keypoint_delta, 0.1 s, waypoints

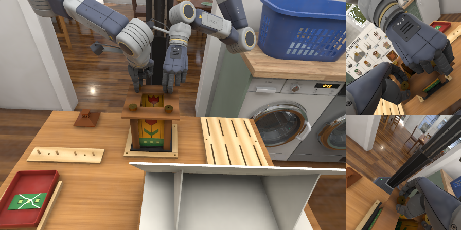R -100 390 580, 0 100 0, -6 0 100, 23, tips 16 27 125, 23 65 126, 6 65 125, -10 40 66, -21 39 59. L 9 388 579, -2 100 0, 12 0 99, 23, tips 14 -26 124, 24 -64 125, 6 -64 126, -10 -41 65, -21 -40 59. Base. Camera 577, 4 67 74, 100 -6 0

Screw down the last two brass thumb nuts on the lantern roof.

R500502500492499519506499482t501519494i499492497m500492497r500500498l501500497 L500502500507499481499500518t502485496i499504498m500505497r500500498l500500498 B501501500
